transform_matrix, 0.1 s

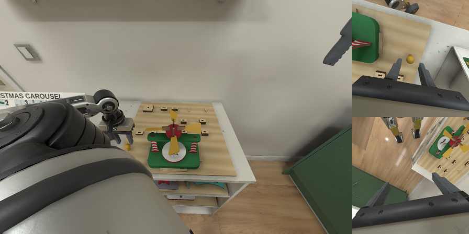R 341 -21 462, 0 0 -100, 0 100 0, 110. L 153 438 78, 0 1 -100, -70 71 1, 44. Base. Head 46 42. Camera 98 60 498, 52 54 -67, 72 -69 0
right matrix: -1.000 0.000 0.000 0.341 0.000 1.000 0.001 -0.021 0.000 0.001 -1.000 0.462; gripper: 0.110
left matrix: -0.714 -0.700 -0.003 0.153 -0.700 0.714 0.006 0.438 -0.002 0.006 -1.000 0.078; gripper: 0.044
base: 0.000 0.000 0.000
head: 0.804 0.732

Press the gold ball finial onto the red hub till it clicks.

left matrix: -0.715 -0.699 -0.003 0.153 -0.699 0.715 0.004 0.437 0.000 0.005 -1.000 0.078
head: 0.803 0.731
